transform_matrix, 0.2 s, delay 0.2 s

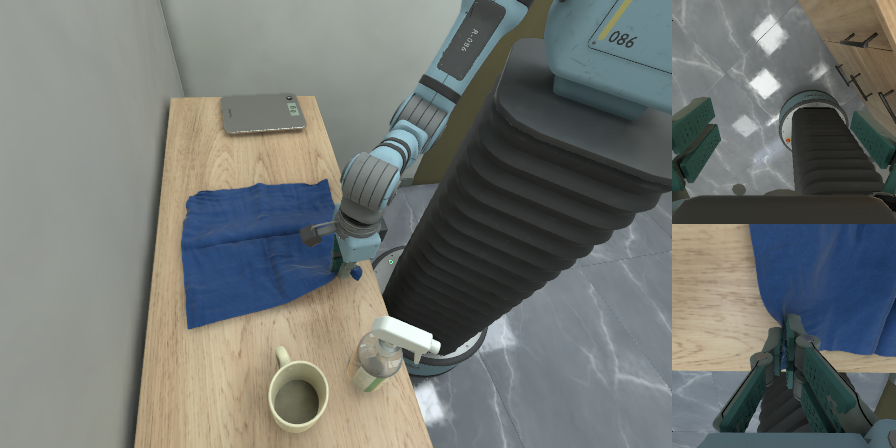R 410 -268 853, -2 -1 -100, -75 -66 2, 2. L 552 212 1005, 0 0 -100, 0 -100 0, 120. Camera 716 -206 1374, -59 -18 -79, -44 89 13
right matrix: 0.660 -0.751 -0.015 0.410 -0.751 -0.660 -0.012 -0.268 -0.001 0.020 -1.000 0.853; gripper: 0.002
left matrix: 1.000 0.001 0.000 0.552 0.001 -1.000 0.000 0.212 0.000 0.000 -1.000 1.005; gripper: 0.120

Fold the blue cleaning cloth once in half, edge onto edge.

right matrix: 0.660 -0.751 0.026 0.397 -0.751 -0.660 0.017 -0.280 0.004 -0.031 -1.000 0.865
left matrix: 1.000 0.002 -0.001 0.552 0.002 -1.000 0.000 0.212 -0.001 0.000 -1.000 1.004
